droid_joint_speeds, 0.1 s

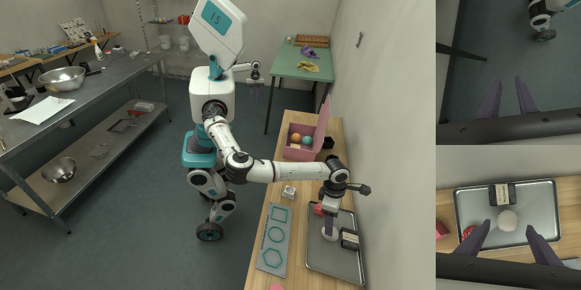R joints 110 78 -113 81 -94 76 -142, 481 -588 96, 20 -14 -97, -57 -82 0, 78. L joints -14 71 20 103 85 -98 -82, 341 472 30, 0 -21 -98, -100 -1 0, 30. Torso joints 335. Base. Camera 70 -1004 852, -1 76 -65, 100 -1 -3

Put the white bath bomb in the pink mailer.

[-0.32, -0.10, -0.06, -0.16, 0.05, -0.37, -0.01, 0.39, -0.02, -0.01, 0.03, 0.00, -0.01, -0.01, -0.01, 0.77, 0.000, 0.000, 0.000, 0.00]
